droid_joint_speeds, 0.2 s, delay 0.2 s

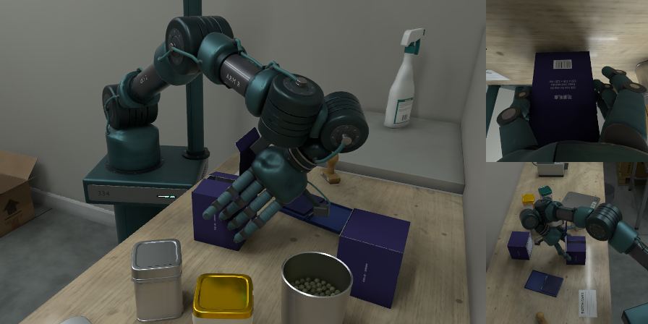R joints -39 56 55 -56 115 118, 478 351 76, -21 -62 -75, 95 -33 1, 98, tips 0 -67 144, 35 62 147, 12 49 148, -12 49 148, -35 104 128. Camera 1151 380 462, -91 -4 -40, -6 100 2

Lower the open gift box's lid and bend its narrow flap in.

[0.00, 0.00, 0.00, 0.00, 0.00, 0.00, 0.20, 0.000, -0.010, -0.002, 0.000, 0.000, 0.000, 0.000, 0.010, 0.005, 0.000, 0.017, 0.002, 0.000, 0.000, 0.000]
